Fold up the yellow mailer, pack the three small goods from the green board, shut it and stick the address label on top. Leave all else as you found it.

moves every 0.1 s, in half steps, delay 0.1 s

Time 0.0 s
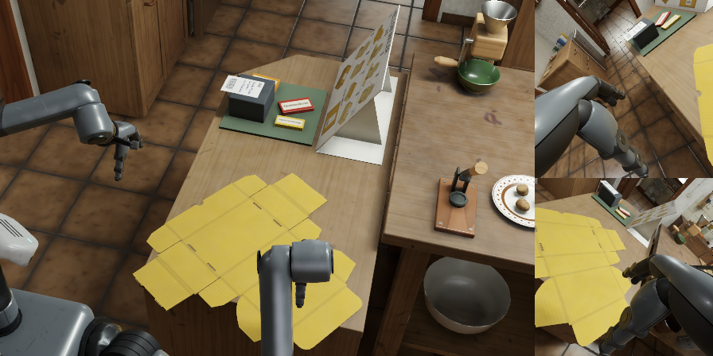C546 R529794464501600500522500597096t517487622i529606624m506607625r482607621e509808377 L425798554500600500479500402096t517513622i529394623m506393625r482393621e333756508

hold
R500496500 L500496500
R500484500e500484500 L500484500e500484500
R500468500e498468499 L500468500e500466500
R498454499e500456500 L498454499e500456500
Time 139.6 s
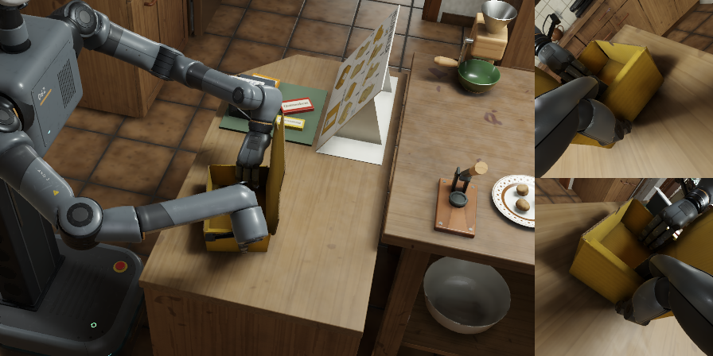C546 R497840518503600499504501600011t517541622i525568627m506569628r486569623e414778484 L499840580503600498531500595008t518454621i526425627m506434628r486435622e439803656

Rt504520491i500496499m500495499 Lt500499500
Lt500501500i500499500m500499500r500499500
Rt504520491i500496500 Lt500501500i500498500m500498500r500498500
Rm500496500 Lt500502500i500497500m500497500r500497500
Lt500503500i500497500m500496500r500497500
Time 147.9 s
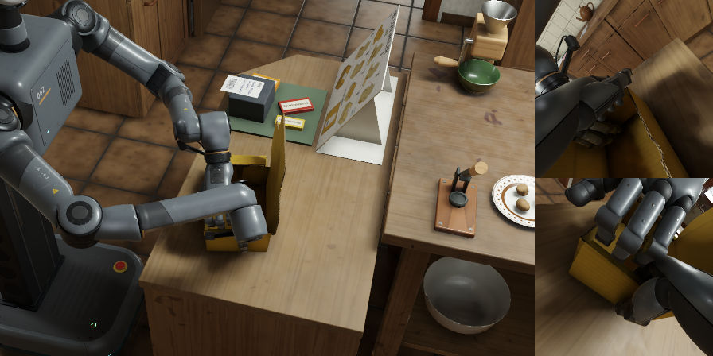C546 R497840518503600498505502600011t517540622i525567628m506568628r486564623e414778484 L481829536515599497499503600000t567405579i527419605m506414611r484421606e441805638

Rr500495500 L502546505m500505503
hold
R502524501 Lm500506502
Lm500507502
hold
Lm500508502
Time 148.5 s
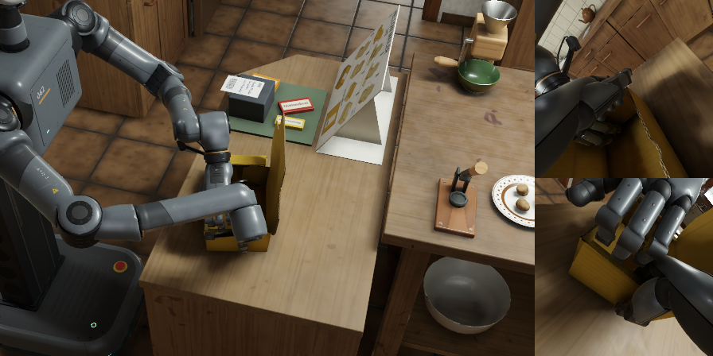C546 R497840518503600498504502600011t517539622i525567628m506567628r486562624e414779484 L481829536515599496499505600000t567405579i527419605m506413611r484421606e440806639

Rt500498500r500499500
Rt499497500r500499500 Lm500509502
Rt499497500r500500499
Rt500500499i500502500r500501500 Lm500510502
Rt501503499i500503500r500501500
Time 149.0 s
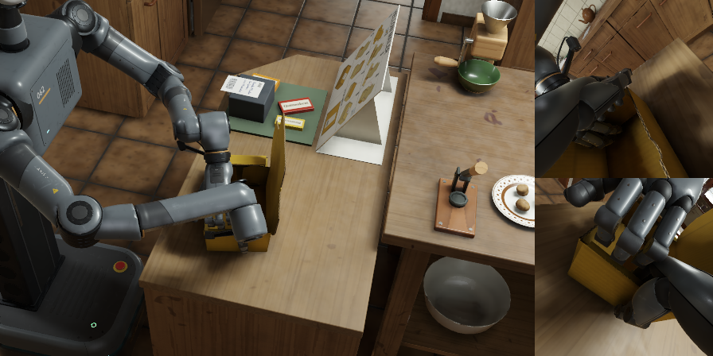C546 R497840519503600498504502600014t516535623i525564627m506566627r486562624e414779485 L481829536515599496499505600000t567405579i527419605m506413611r484421606e440806639

Rt501506499i500504501 Lm500510502
Lm500510502
hold
Rt500502500 Lm500511501
Rt500503499
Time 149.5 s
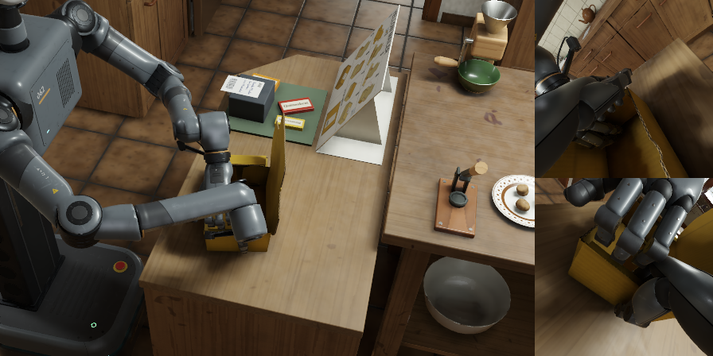C546 R497840519503600498504502600012t516537623i525565628m506567628r486563624e414779484 L481829536515599496499505600000t567405579i527419605m506415611r484421606e440806639

hold
Rt501505498
Lm500511501
Rt501506498i500502500
L503550508
L503554508
L502558510m500511501
L504560511
hold
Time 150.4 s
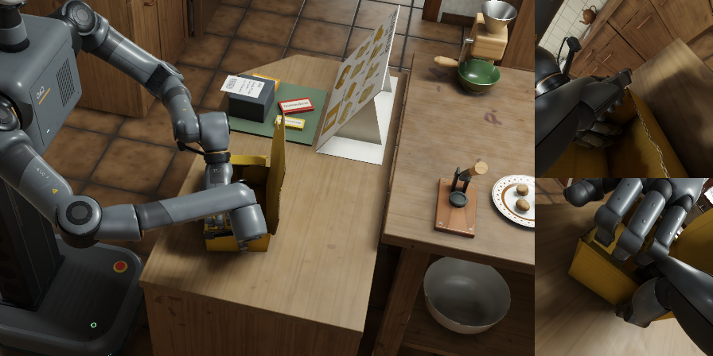C546 R497840519503600498505502600012t516538622i525566628m506567628r486563624e414779484 L481829535515599495500506600000t567405579i527419605m506415611r484421606e440806639

hold
hold
L503546508
R503520499 L502532505
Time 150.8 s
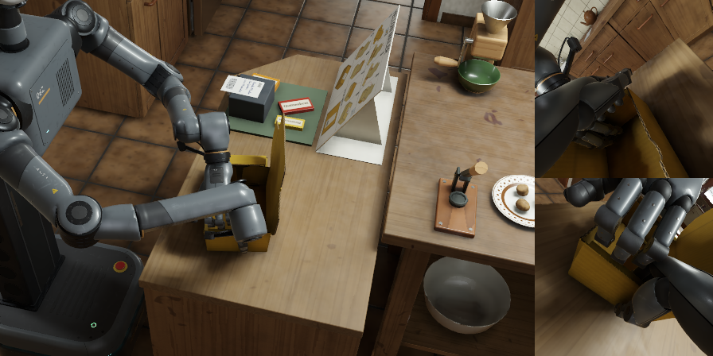C546 R497840519503600498505502600012t516538622i525566628m506567628r486563624e414779484 L481829535516599494500506600000t567405579i527419605m506415611r484421606e440806639

R502518496 L504520502m500512501
R501516498 L503508499
L502496501m500510500
L503482497
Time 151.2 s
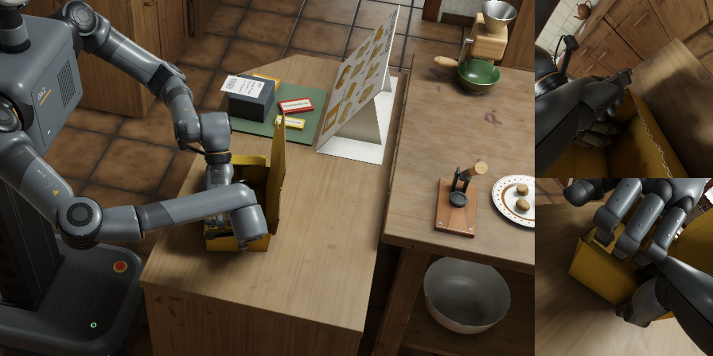C546 R497840519503600498504502600012t516538622i525566628m506567628r486563624e414779484 L481829536513599501499500600000t567405579i527419605m506425612r484421606e441804637

L503482497m500493499
Rt499500500 L501494498m500490499
Lm500491499
hold
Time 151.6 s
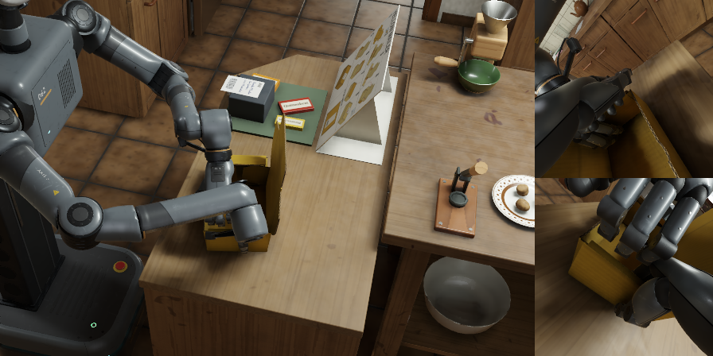C546 R497840519502600498504502600013t516537623i525566628m506567628r486563624e414779484 L481825535512599503500497600000t567405579i527419605m506418611r484421606e443802636

R501516498t500502500
Rt499494500i500503500m500503500r500503500 Lm500499500
Ri500502500r500502500
Rr500502500
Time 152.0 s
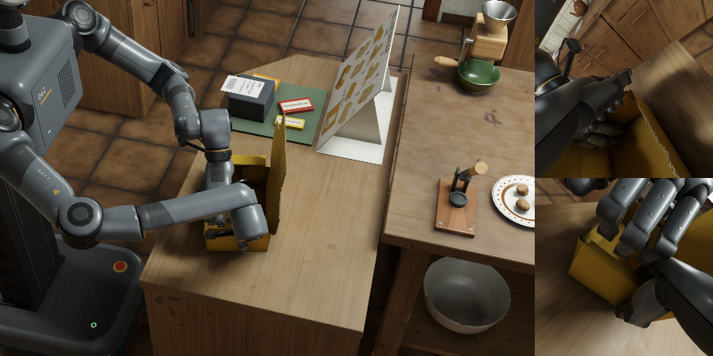C546 R497840519502600498504502600016t516535623i525566627m506568627r486565624e414778484 L481825536512599503500497600000t567405579i527419605m506415611r484421606e443802636

Rt499493500i500502500m500502499r500502500
Rm500502499
Rm500502499r500502500
Ri500502500m500501500r500502500
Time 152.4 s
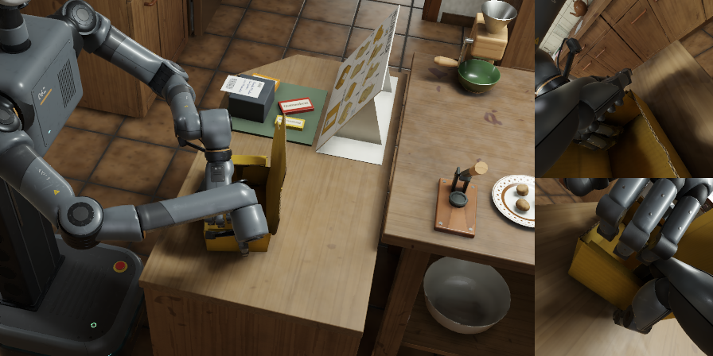C546 R497840519502600498504502600025t514527623i525566627m506570626r486567624e414779484 L481825536512599503500497600000t567405579i527419605m506415611r484421606e443802636

Rr500502500
Ri500502500
Ri500503500
Ri500504500r500501499
Ri500505500
Rr500500499
Rt500504501i500502500m500502500
Rt500503501i500502500m500500499r500499499
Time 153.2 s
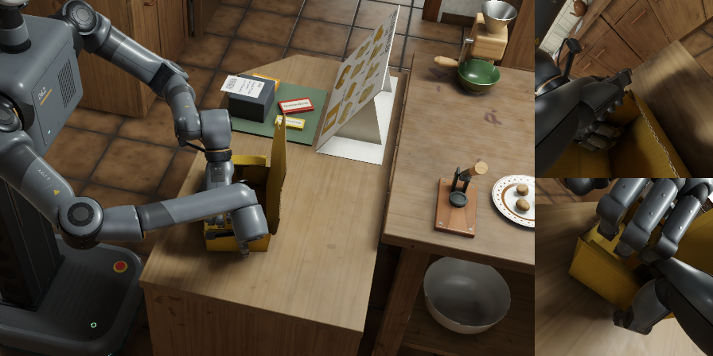C546 R497841519502600498504502600027t514526623i525568626m506571626r485570623e414779484 L481825535512599503500497600000t567405579i527419605m506415611r484421606e443802636

Rt500504501
Rt501505500i500502500r500499499
Ri500502500r500499499
Rm500501500r500499499
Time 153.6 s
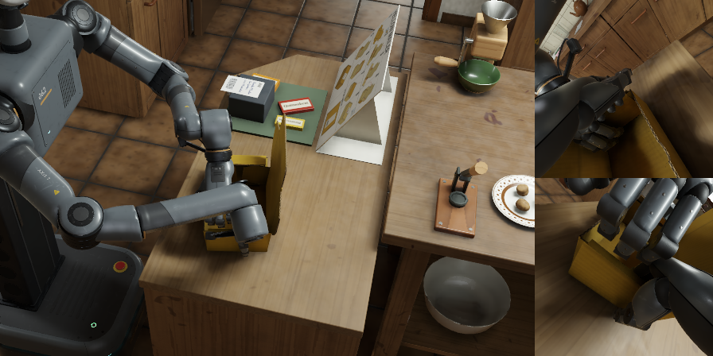C546 R497841519502600498504502600022t514531624i525568625m506571625r485569622e414779484 L481825535512599503500497600000t567405579i527419605m506415611r484421606e443802636

Ri500502500r500499499
hold
Ri500502500
Rr500498500
Ri500503500
Rr500497500
Ri500504501m500501500r500497499
Ri500503501 L500498500
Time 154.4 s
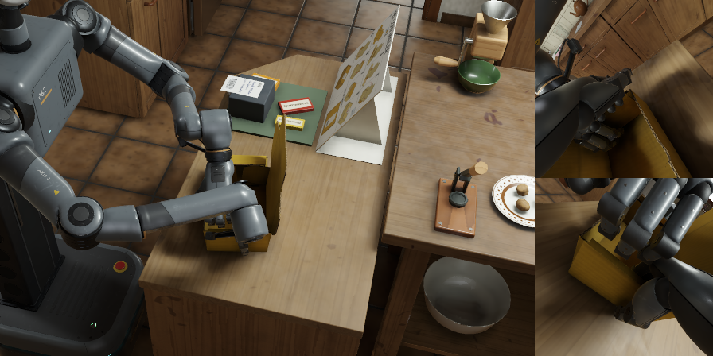C546 R497841519502600498504502600020t515533624i525568624m506571625r486567621e414779484 L481825536512599503500497600000t567405579i527419605m506415611r484421606e443802636

Ri500502501 L492480508
Rr500499499 L489458521
Rr500500499 L501444544497500501500
Rr500501500 L520442570492502503500
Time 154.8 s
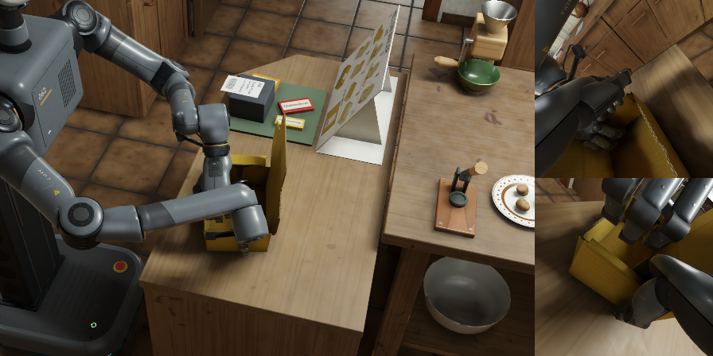C546 R497841519502600498504502600020t515533624i525568624m506572625r486566621e414779484 L480821538512599503500497600000t567405579i527419605m506415611r484421606e443801637

L528444582491502505500
Ri500501501r500500501 L530450587492500503500
Rr500499501 L530462591492500503500
Ri500502501r500498500 L531476596492502503500
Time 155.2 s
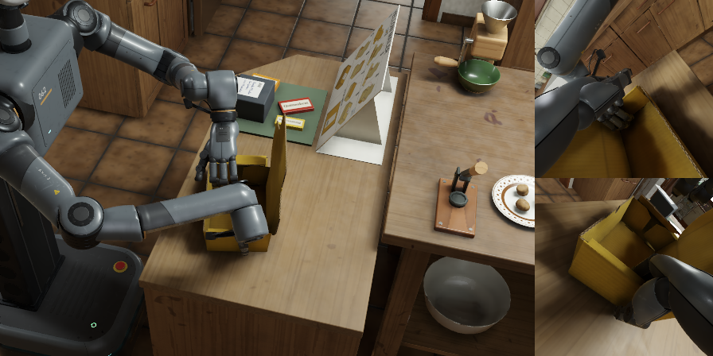C546 R497841519502600498504502600020t515533624i525568624m506572625r486568621e414779484 L483809551511599498500502600000t567405579i527419605m506415611r484421606e443800649

Ri500503501r500497500 L529490600491502505500e473510558
Ri500504501r500497499 L528498601491500505500
Rr500498499 L528502601492500503500
Rr500500499 L527502594494500504500
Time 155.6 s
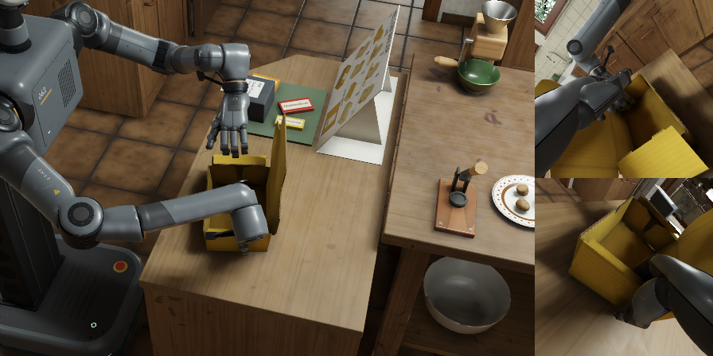C546 R497841519502600498504502600020t515533624i525568625m506572625r486566621e414779484 L489804575508599489501511599000t567405579i527419605m506415611r484421606e437802663

Ri500504500r500501499 L518502560497500503500
hold
hold
Rr500500501
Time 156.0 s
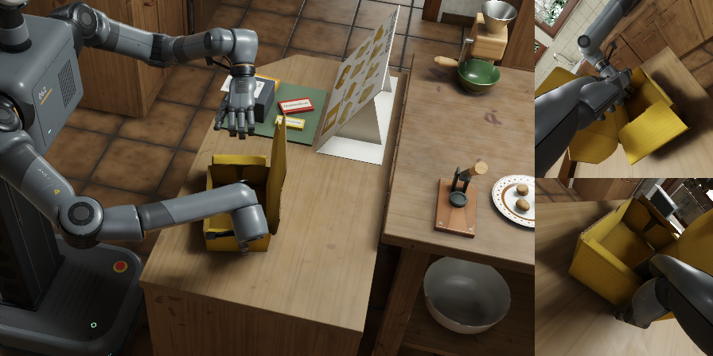C546 R497841519502600498504502600020t515533624i525568624m506572625r486568620e414779484 L493804588507599486501514599000t567405579i527419605m506415611r484421606e433802670

Ri500502501r500498501
Ri500501501
Ri500500501r500497500 Lt502502502i500500502
Lt511520513i500495511m500497503r500498502
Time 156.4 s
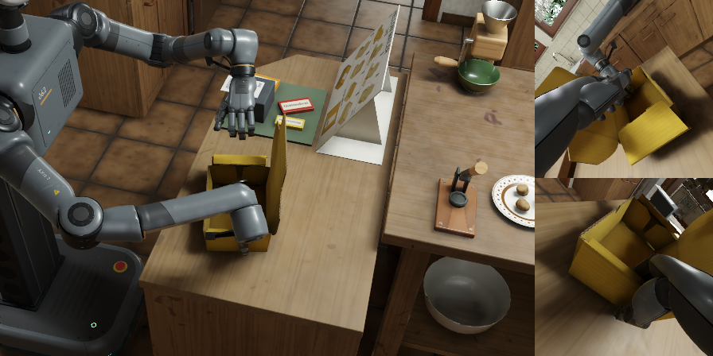C546 R497841519502600498504502600020t515533624i525568624m506572625r486567622e414779484 L493804588507599486501514599000t567405579i527419605m506415611r484421606e433802669

Ri500502501r500498499 Lt507550532i501485518m500492508r499492508
Ri500503501r500500499 Lt480578541i501480515m500486511r499482513
Ri500505501r500501499 Lt446585529m500482509r498480511
Rr500502499 Lm500487505r499484506
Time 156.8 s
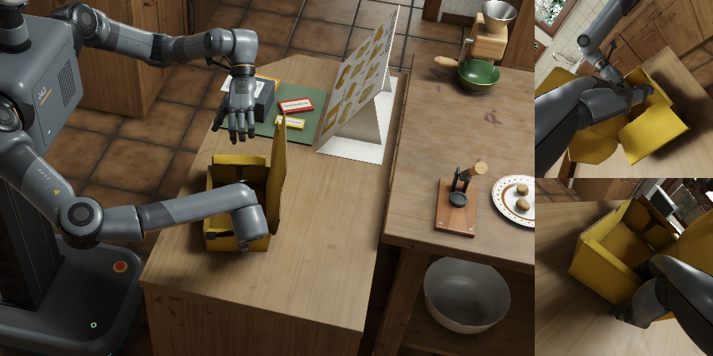C546 R497841519502600498504502600020t515533624i525568625m506572625r486567621e414779484 L493804588507599486501514599031t573452611i528402623m506406619r484411615e433802669

Rr500501500 Lt470532499i500497500
Lt487513497i500497499r500496501
Rr500499500 Lt492505498r500497500
hold
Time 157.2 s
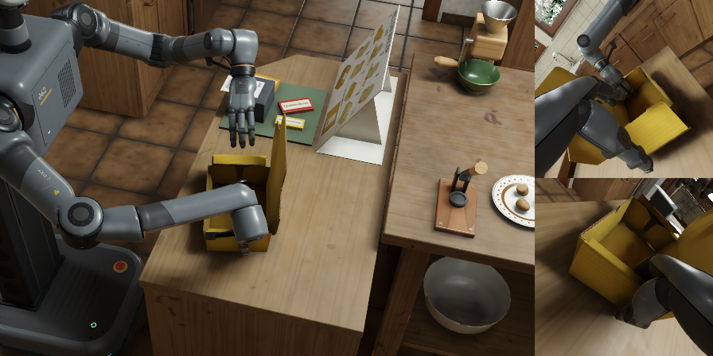C546 R497841519502600498504502600021t515533624i526569625m506572625r485569621e414779484 L493804588507599486501514599096t523512623i529395624m506393624r482395621e434802669

Rt501505499i500502500m500497500r500498500 Lt497500500
hold
Rt501505500m500497500r500498501
Rt501504500m500497501r500498500
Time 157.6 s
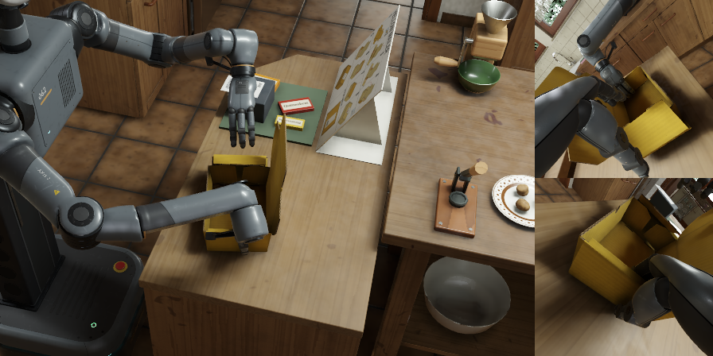C546 R497841519502600498504502600016t516537623i526569624m506571625r486568621e414779484 L493804588507599486501514599096t517513622i529397625m506393624r482393621e434802669

Rt501505500r500498500
Rt501507499
Rt502508498m500499500r500498499
Rt501506498
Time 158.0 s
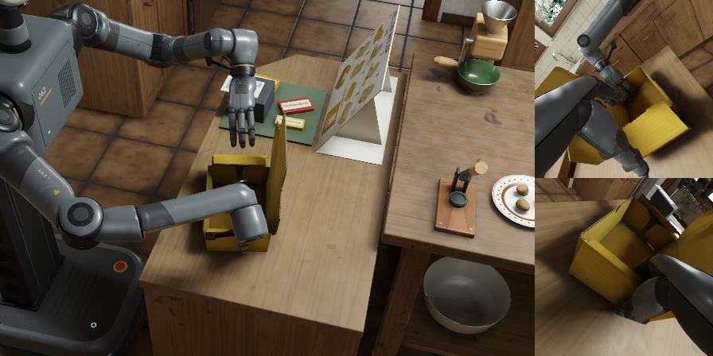C546 R497841519503600498504502600014t516538624i526569624m506569625r486567621e414779484 L493804588507599486501514599096t517513622i529397625m506393624r482393621e433802669

Rt500503499r500499499
Rt500501499i500499500
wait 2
Rr500500501
Rt501505498 L502520505493502501500t500494502i500504500m500506500r501506500
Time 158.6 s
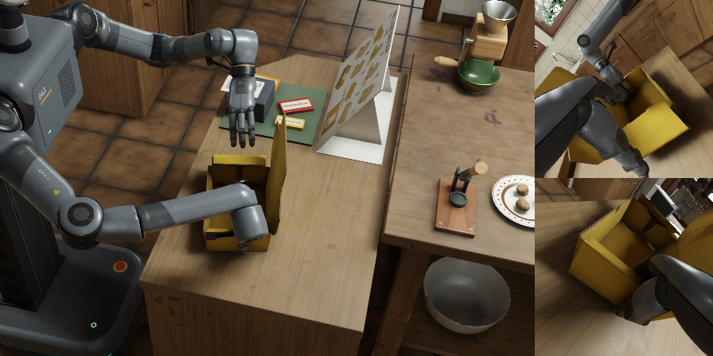C546 R497841519502600498504502600014t516538623i526569624m506568625r486567621e414779484 L493804588507599486501514599096t517513622i529397625m506393624r482393621e433802669

Rt501507498 L503556514482504506500t500489502i499509500m500512500r501512500
Rt502509498 L503584519478504506500t500488501i499510499m500513500r501512500
Rm500499500r500499499 L503592514482504506500t500489500m500513500r501512500
L500574504490502502500t500490499i499507499m500513500r501512500
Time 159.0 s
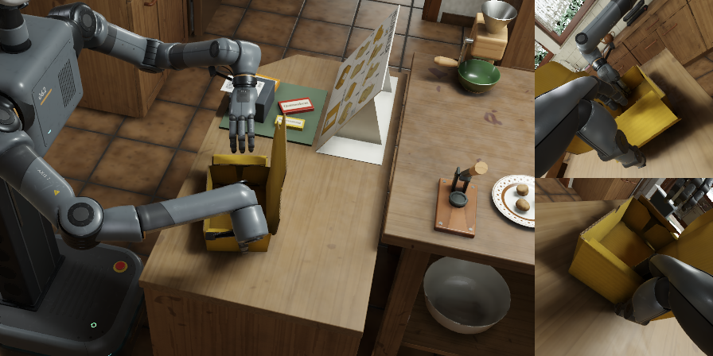C546 R497841518503600498504502600014t516539623i526570624m506568625r486568622e414779484 L492817590504596474503526597078t517501624i528408625m506406624r483405621e427808671

L501546492500500500500t500488500i499511500m500512500r501512500
L503522477506500501500t500493500i499507500m500505500r500505500
L504506465508500501500t500494500i499506500m500504500r500504500
L506508457509500499500t500499500i500501500m500500501
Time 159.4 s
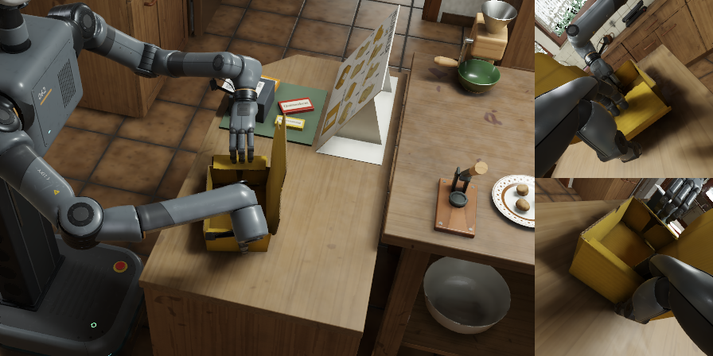C546 R497841518503600498504502600013t516539623i526570624m506568625r486568621e414779484 L492825589503596473504527596056t517490624i527417624m506418624r484417621e424811670

L508514451511500500500t500495500i500503500m500502500
L507522453511498500500t500491500i500506500m500503500r500501500
Rt500499500 L507528457511498500500t500490499i499507500m500503500
Rt500498500 L508528466513500501500t499502500i500501500m500499501
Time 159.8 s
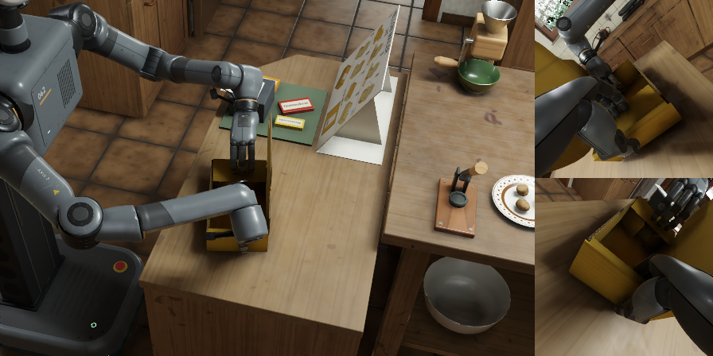C546 R497841518503600498504502600013t516539623i526570624m506568625r486568621e414779484 L493826578503598479504521598045t517483623i527421624m506421623r484419621e429810664

Rt499497500r500498500 L511522479513500501500
L511506490509498499500i500499500m500499501
Rt500501499i500501500r500499500 Lt500502500i500499501
Rt501503499r500501500 L501500498503500499500i500499501
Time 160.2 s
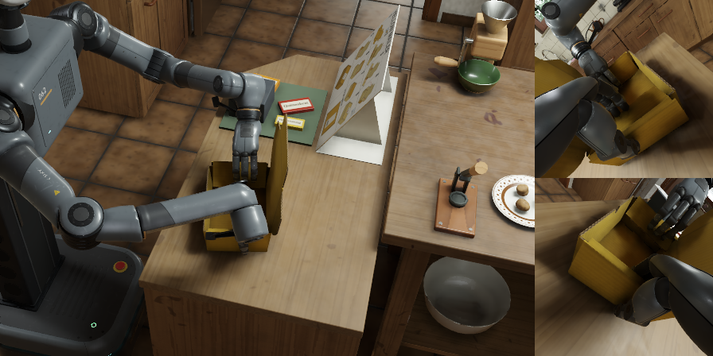C546 R497841519502600498504502600015t516536624i526569624m506567625r486566621e414779484 L495829574503599486503514599050t516486624i527421624m506419625r484419621e432809660

Rt501504499
Rt501506499
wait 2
Rt501507499i500500501 L501502498
Rt502507498i500499500
Rt502508498r500499500
L501502498i500500499
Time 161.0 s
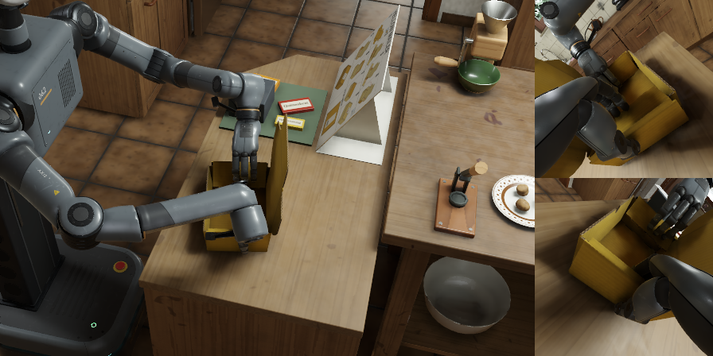C546 R497841518503600498504502600013t516539624i526570624m506568625r486568621e414779484 L495829574503599486503514599050t516487623i527420625m506420625r484419621e433808660

Rt500499500
Lm500503500r500503500
Rt500497500r500498499 L503506497504500502500t500499500i500501500m500501500r501506500
L507512499508500501500t501492499i500504500m500502499
Rt500500499m500501500r500499500 L510518502509500499500
Rt501504499i500501500r500501500 L513522506509498499500
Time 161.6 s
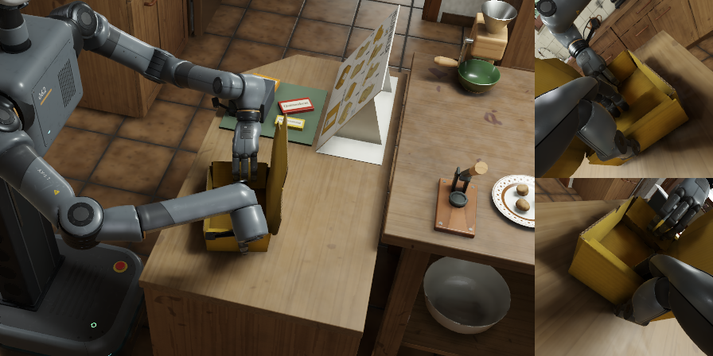C546 R497841519503600498504502600015t516536624i526569624m506567625r486566621e414779484 L495830574503599489504511599048t517486623i526421624m506420625r485424621e434808659

Rt500503499r500501501 L514520508509498499500t500496500i500504500m500503500r500502500
Rt501505499 L514518508507500499500t500497500m500503500
Rt501505499 L514514508504500500500t500497500i500504500m500503500r500502500
Ri500499500 L512510507504500500500t500497500i500504500m500503500r500503500
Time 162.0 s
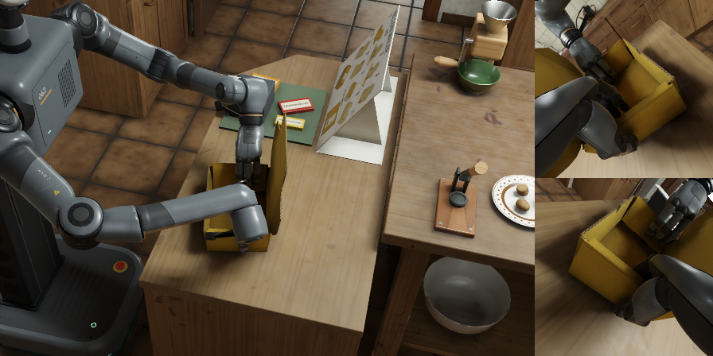C546 R497841519503600498504502600015t516538623i526570623m506568624r486568622e414779484 L497833576503600495503505600040t517479623i526423624m506423624r485426621e435807659

Rt501505499m500499500r500499499 L510508507504500500500t500497500i500504500
L508508506504500500500i500504500m500502500r500503500
Rt501506499i500499500 Lt500497500i500504500m500502500r500503500
Lt500497500i500504500m500502500
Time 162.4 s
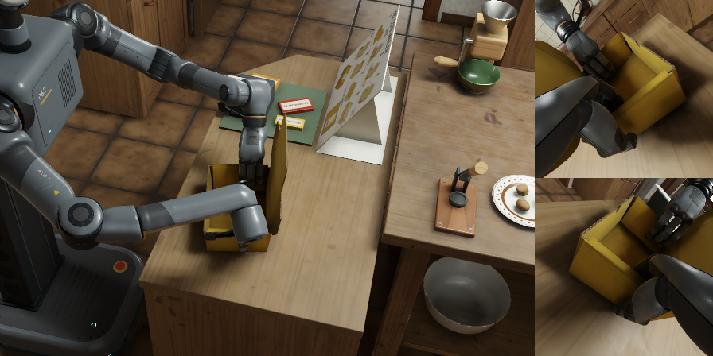C546 R497841518503600498504502600014t517539623i526570623m506568624r486568621e414779484 L499835577504600498503502600033t517476623i526426625m506426624r485429621e436806658

R502502501500500500500 Lt500496499i500505499m500503500
Lt500495499i500505499m500504500
R502502501t500499500 Lt500495499i500505499r500502500
Rt499496500r500499500 Lt500495499i500505499m500503499
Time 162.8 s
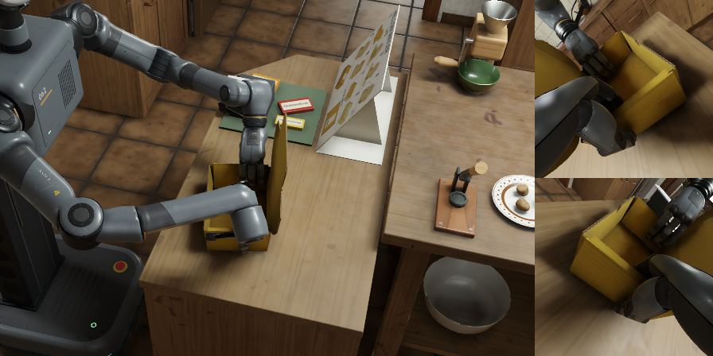C546 R497841518502600498504502600012t517541623i526569623m506568625r486568621e414779484 L499835577504600498503502600027t518472622i526429624m506428624r485431621e436806658

Rt499496500r500498500 Lt500494499i500506499m500503499r500502500
Lt500494499i499506499m500503500r500502499
Rt500501500r500498500 Lt501493499i500506499m500503500r500502499
Lt501492498i500506499m500503500
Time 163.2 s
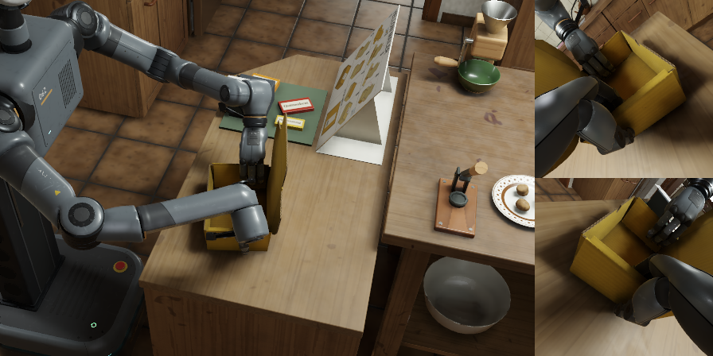C546 R497841519503600498504502600014t516537623i526569623m506568624r486567621e414779484 L499835577504600498503502600019t517468622i525433624m506432623r486433621e436806658

Rr500499500 Lt501491498i499507499m500504500
Rr500501500 Lt501491497i499507498m500504499
Lt501490497i499508498m500504499
R497500501503500499500t500503499r500502499 L498500499502500501500t501490497i499508498m500504499r500501500
